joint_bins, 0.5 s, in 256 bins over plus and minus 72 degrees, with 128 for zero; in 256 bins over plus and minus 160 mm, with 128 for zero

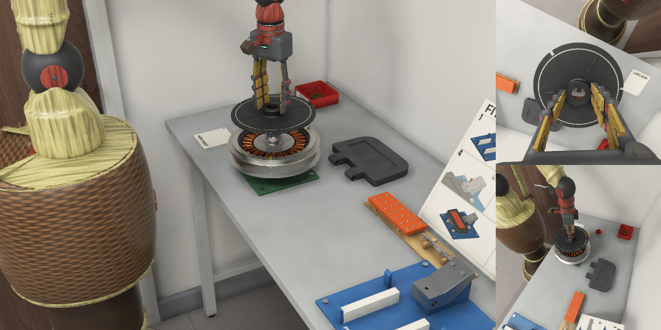R joints -5 3 34 101 -1 43 -32, 519 42 203, 0 -1 -100, -60 80 0, 55. Torso joints 269. Base. Camera 192 -1284 874, 16 83 -53, 97 -22 -5

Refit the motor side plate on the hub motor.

128 129 130 128 128 124 124 89 128 128 128 128
